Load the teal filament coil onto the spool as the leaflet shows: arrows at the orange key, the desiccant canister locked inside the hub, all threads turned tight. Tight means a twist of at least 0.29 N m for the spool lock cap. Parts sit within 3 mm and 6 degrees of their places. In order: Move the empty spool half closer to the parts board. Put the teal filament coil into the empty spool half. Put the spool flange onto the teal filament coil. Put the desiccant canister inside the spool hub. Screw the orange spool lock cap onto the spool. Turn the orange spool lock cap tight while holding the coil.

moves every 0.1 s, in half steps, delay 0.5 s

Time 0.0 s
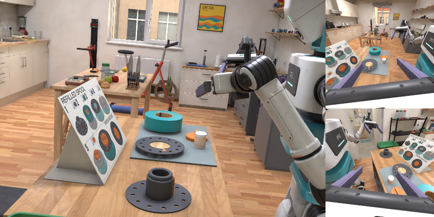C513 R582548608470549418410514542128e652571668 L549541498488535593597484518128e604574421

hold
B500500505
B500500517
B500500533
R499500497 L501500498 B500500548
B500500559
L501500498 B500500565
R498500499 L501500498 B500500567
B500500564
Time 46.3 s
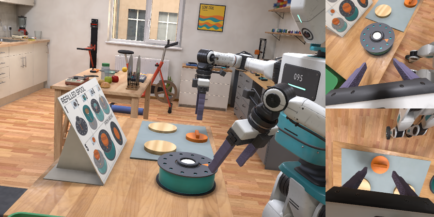C513 R550594616500600499498499400094e604533668 L555591475471587541582500557100e634555406

R501512498
R501526498
R502544497
R503560495
R503566495
R502562497
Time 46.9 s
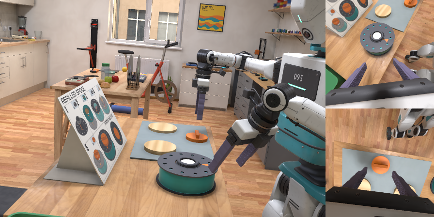C513 R549594617500600500498500400094e604533668 L555591475471587541582500557100e633555406

R501548498
R500534500
R500522500
R500512500
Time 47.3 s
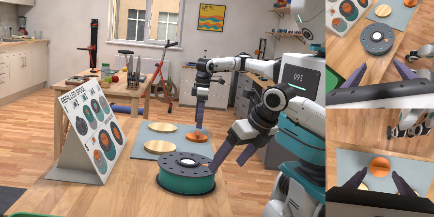C513 R550605616501600500498500400094e604534668 L555591475471587541582500557100e633555406

hold
hold
R500500500500500500460
R500500500500500500460
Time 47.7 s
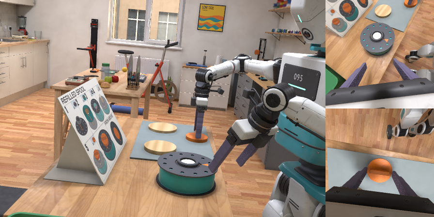C513 R550615615500600500498500400094e603536668 L555591475471587541582500557100e633555406

R500500500500500500460
R500500500500500500460
R500500500500500500460
R500500500500500500490
R500500500500500500490
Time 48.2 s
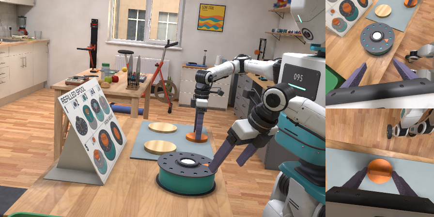C513 R550616615500600500498500400094e603536668 L555591475471587541582500557100e633555406

R500494500500500500490
R500484500
R500466500
R500448500
R500432500
R500426500
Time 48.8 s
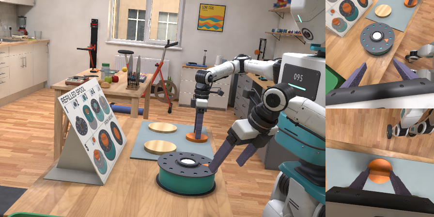C513 R550616615500600500498500400073e603536668 L555591475471587541582500557100e633555406

R501434498
R501450498
R500470500
R499488502
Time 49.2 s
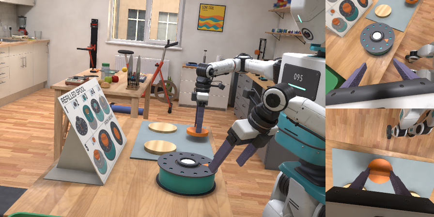C513 R550607615500600500498500400073e604535668 L555591475471587541582500557100e633555406

hold
hold
R497498482500498500500
R495498462500492500500
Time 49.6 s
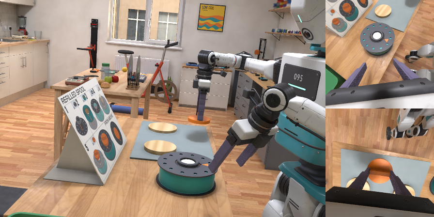C513 R550594615500600500498500400073e604533668 L555591475471587541582500557100e633555406

R489496436500486500500e444496474 Le501500498
R484492409500480500500e421494461
R480490391500476500500e406492443
R481494382500474500500
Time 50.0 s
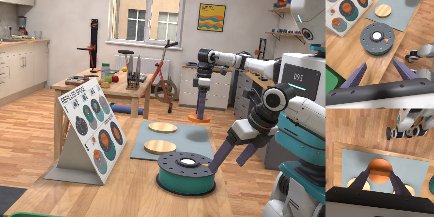C513 R550593615500600500498500400073e603533668 L555591475471587541582500557100e633555406

R480494379499474502500
R479496378497472501500
R479498378497472501500
R480500377497474501500
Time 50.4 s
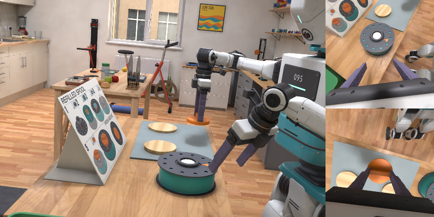C513 R547591599500600500510500401073e591533662 L556591475471587541582501557100e633555406

R481500375499474502500e443490392
R480502377499472502500
R479504378497472501500
R479510378497472501500
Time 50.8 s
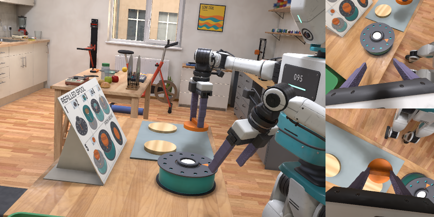C513 R543590572501600500531500405073e570532645 L555591475471587541582501557100e633555406

R479516378497474501500
R478518383499474502500
R482518401498478503500
R486516422496482502500
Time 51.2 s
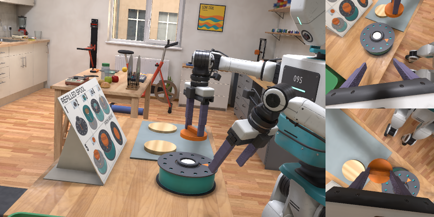C513 R538591544501600501550500413073e556531620 L555591475471587541582501557100e633556406

R490510450497488501500
R493504477
R495502492
hold
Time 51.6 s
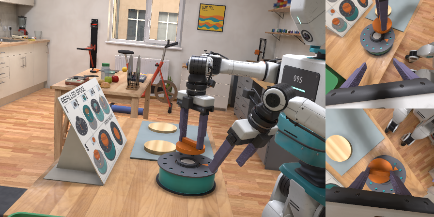C513 R534594518501600501566500425073e552532593 L555591475471587541582501557100e633555406

hold
hold
hold
R500502500500496500500 L501506503502498501500
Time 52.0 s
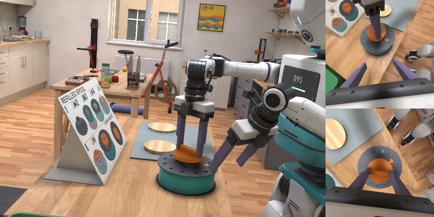C513 R532596509501600500571499430073e553533581 L555591475471587541582500557100e633555406

R500506500500494500500 L502514508503496502503
R500512500502492501500 L501522514502492504500
R500516500502492501500 L501530519504490505504
R501516498 L501538522506486506500
R501512498 L502544524507484509500
R502508501500512500500 L504546528508484510500
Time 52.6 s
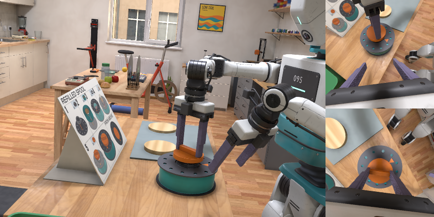C513 R532596509501600500572499431073e553533581 L556592475471586541582500558100e634556405

R501506503500528500500 L503548530509482508504
R501506503500552500500 L500546528509484508500
R502506501500572500500 L497540528509486508500
R502506501500586500500 L495532527508488507500
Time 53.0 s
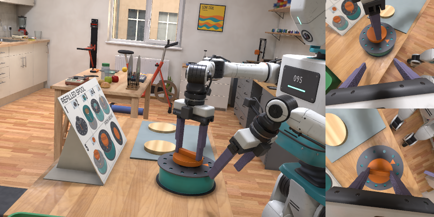C513 R532599509500600501575500434073e553534580 L556598479465584541577501564104e637558405

R502506501500594500500 L492528525506490506500
R502506501500598500500 L487520522
R502506501500598500500 L482512519502496501500
R502506501500598500500 L482504515
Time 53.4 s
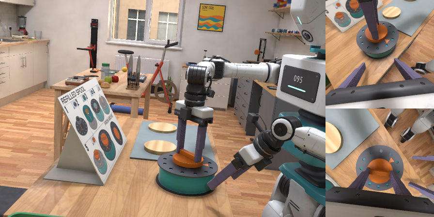C513 R532600509500600500559500420073e553535581 L556609485454579541568501574108e642563406

R503506502500600500500 L487502511
R503506502500602500500 L490500508
R503504502500602500500 L491500507
R504504500500600500500
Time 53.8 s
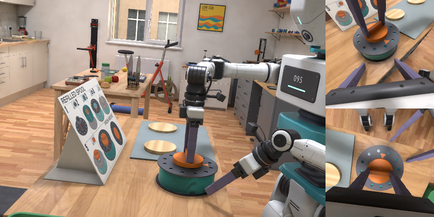C513 R532600509500600500494500400073e553535581 L555615491448575541562500578108e642570409

R503504499500600500500 L496500502
R503504499500602500500
R503504499500602500500 L500500500
R503504499500600500500
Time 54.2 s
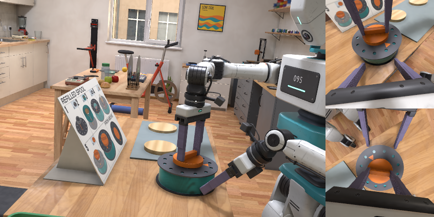C513 R532600509500600500427500431073e553535581 L551616494447575541561500579108e638573412

R503504499500600500500
R503504499500600500500
R503504499500602500500
R503502499500602500500
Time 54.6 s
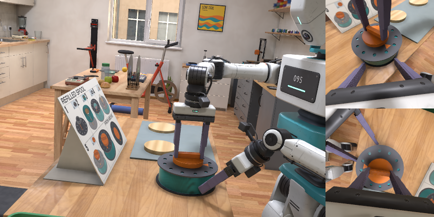C513 R532600509500600500400500501073e553535581 L550616495447575541561500579108e637574412

R501502498500600500500
R501502498500600500500
R501502498500600500500
R501502498500600500500
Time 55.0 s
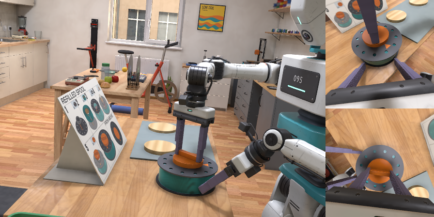C513 R532600509499600500428500570073e553535581 L551616494447575541561500579108e637574412

R501502498500600500500
R501500498500600500500
R500500500500600500500
R500498500500592500500
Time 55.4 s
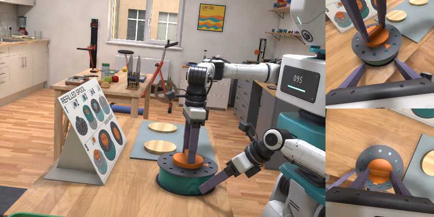C513 R532600509499600500498500600073e553536581 L551616495447575541561500579108e637574412

R500498500500580500500
R500496500500558500500
R500496500500534500523
R500496500500516500500
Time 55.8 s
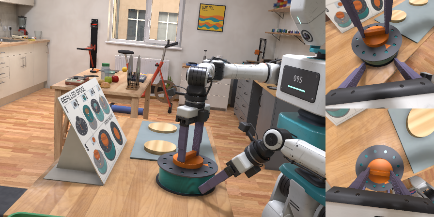C513 R532601509500600500568500574073e553536580 L551616494447575541561500579108e637574412

hold
hold
hold
hold
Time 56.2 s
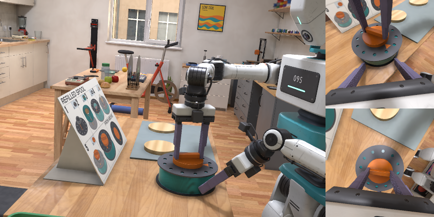C513 R532601509500600500597500523073e553536580 L550616494447575541561500579108e637574412

R500502500500498500500
R500500500500488500500
R500498500500472500500
R502496501500448500500
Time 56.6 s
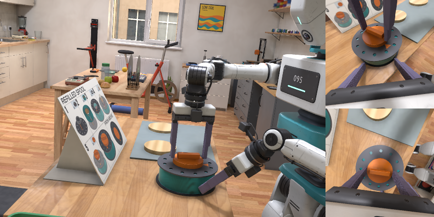C513 R532600509500600500599500516096e553536580 L551615494447575541561500579108e637574412

R502496501500424500500
R500498500500406500500
R500500500500394500500
R500500500498390499500
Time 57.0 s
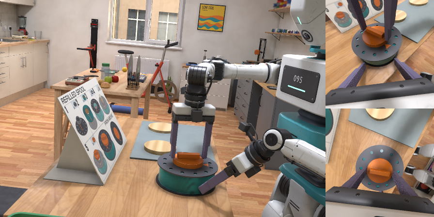C513 R532600509500600500597500523096e553536580 L551616494447575541561500579108e637574412

R500500500498390499500
R500500500500390500500
R500500500500390500500
R500500500500390500500
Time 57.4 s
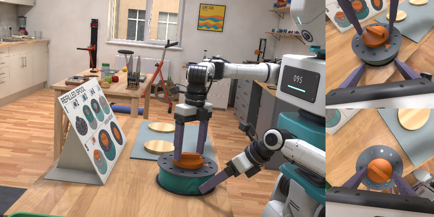C513 R532599509500600500566500575096e553535581 L551616494447575541561500579108e637574412

R500500500499390502500
R501500498499390502500
R498500499500390500500
R498500499500390500500
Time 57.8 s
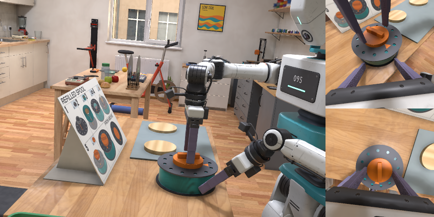C513 R532599509500600500488500599096e553535581 L551616494447575541561500579108e637574412

R500500500500390500500
R500500500500390500500
R500500500500390500500
R500500500500390500500
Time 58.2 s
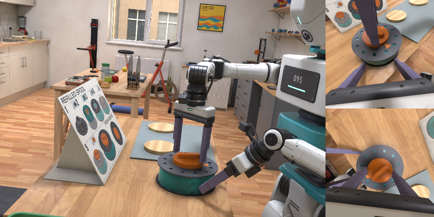C513 R532599509500600500418500557096e553535581 L551616494447575541561500579108e637574412

R500500500500390500484
R500502500500390500500
R500504500500392500462
R500504500501400498500
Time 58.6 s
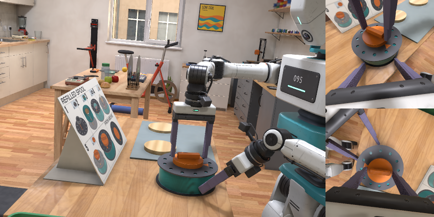C513 R532599509500600500403500476096e553535581 L551616494447575541561500579108e637574412

R500504500501412498460
R502504501500434500477
R502504501499458502460
R500502500500480500460
